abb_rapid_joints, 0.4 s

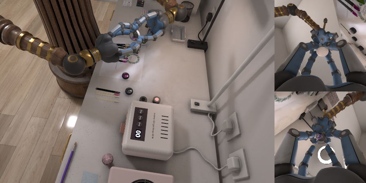R joints 52 38 -89 79 133 -61 -108, 641 34 918, -1 100 0, -13 0 99, 62, tips 0 -41 179, 40 0 179, 0 41 179, -41 0 179. L joints 59 22 -67 80 110 -84 -88, 624 69 917, 0 -100 0, -5 0 -100, 35, tips 0 30 180, 21 1 180, 1 -24 181, -37 0 180. Torso joints 391. Camera 1131 -360 1442, -40 38 -84, 61 79 7
T_ROB_R: MoveAbsJ [52.1,37.6,-89.4,78.7,132.8,-60.7,-107.6], vmax, fine, tool0;
T_ROB_R: g_MoveTo 62.2;
T_ROB_R: Set_thumb [0.0,-40.9,178.6];
T_ROB_R: Set_index [40.3,0.3,178.9];
T_ROB_R: Set_middle [-0.2,40.9,178.7];
T_ROB_R: Set_ring [-41.1,0.1,178.8];
T_ROB_L: MoveAbsJ [59.0,22.1,-66.6,80.4,110.4,-83.9,-87.6], vmax, fine, tool0;
T_ROB_L: g_MoveTo 34.6;
T_ROB_L: Set_thumb [0.0,29.9,179.7];
T_ROB_L: Set_index [20.7,1.1,179.8];
T_ROB_L: Set_middle [0.8,-24.3,180.6];
T_ROB_L: Set_ring [-36.6,-0.2,179.6];
Set_torso [391.2];

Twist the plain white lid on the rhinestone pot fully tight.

T_ROB_R: MoveAbsJ [51.0,37.1,-87.0,78.2,130.3,-62.9,-117.1], vmax, fine, tool0;
T_ROB_R: g_MoveTo 61.9;
T_ROB_R: Set_thumb [0.0,-41.1,178.6];
T_ROB_R: Set_index [40.9,0.1,178.8];
T_ROB_R: Set_middle [-0.3,40.5,178.6];
T_ROB_R: Set_ring [-41.2,0.0,178.7];
T_ROB_L: g_MoveTo 19.5;
T_ROB_L: Set_thumb [-1.0,15.2,173.1];
T_ROB_L: Set_index [7.7,4.1,173.3];
T_ROB_L: Set_middle [-1.9,-13.3,175.6];
T_ROB_L: Set_ring [-15.9,5.1,170.7];
